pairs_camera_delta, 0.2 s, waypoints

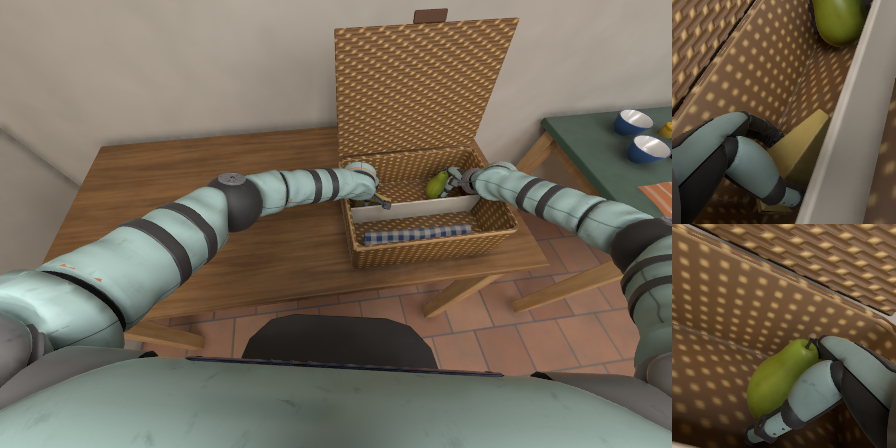R 312 -110 776, -36 44 82, 13 -85 51, 78, tips 13 -6 104, 18 85 105, 3 85 105. L 103 -78 773, 1 52 85, -39 79 -48, 53, tips 12 -7 105, 18 -72 106, 3 -72 106. Base. Camera 652, 0 -51 -86

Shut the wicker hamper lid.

R: position x=+0 y=+0 z=-1 grip=+1 thumb thumb_x=+0 thumb_y=-1 thumb_z=+0 index index_x=+0 index_y=+0 index_z=+0 middle middle_x=+0 middle_y=+1 middle_z=+0 | L: position x=+0 y=-1 z=-1 grip=+1 thumb thumb_x=+0 thumb_y=+0 thumb_z=+0 index index_x=+0 index_y=+0 index_z=+0 middle middle_x=+0 middle_y=+0 middle_z=+0 | base forward=+0 left=+0 turn_left=+0.0
